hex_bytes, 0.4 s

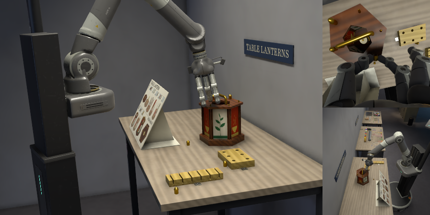R 193 386 1792, 20 98 -2, -9 0 -100, 11, tips 0 -20 176, 30 94 177, 0 14 178, -30 95 176. Base. Camera 614, -1 23 97, 100 6 0

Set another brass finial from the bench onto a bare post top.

7E48098A9800800800FFF800800800800800800800800800800800800800800800
